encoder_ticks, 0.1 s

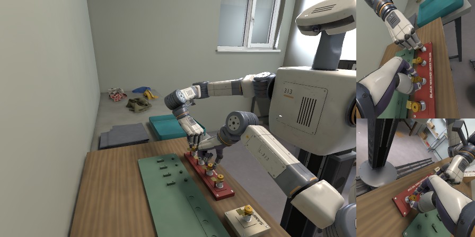R joints 69 58 -72 106 115 -81 -73, 430 -202 63, 0 0 -100, -46 89 0, 6, tips 15 31 124, 15 60 126, 6 44 73, -10 40 64, -21 39 58. L joints 59 22 -66 117 54 -78 21, 430 -62 64, 0 1 -100, -46 89 1, 6, tips 16 -31 124, 16 -61 125, 7 -43 73, -10 -40 65, -21 -39 59. Torso joints 659. Base. Camera 740 439 457, -32 -88 -35, -94 34 0
2833,2711,1230,3258,3352,1122,1217,6,15,31,124,15,60,126,6,44,73,-10,40,64,-21,39,58,2715,2293,1295,3381,2661,1164,2287,6,16,-31,124,16,-61,125,7,-43,73,-10,-40,65,-21,-39,59,659,0,0,2048

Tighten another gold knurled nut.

2827,2810,1211,3366,3265,1326,1516,0,16,40,122,16,50,123,6,44,70,-10,40,61,-21,40,56,2749,2293,1302,3271,2922,1210,1876,0,16,-38,122,17,-53,123,7,-43,71,-10,-40,63,-20,-39,57,658,0,0,2048
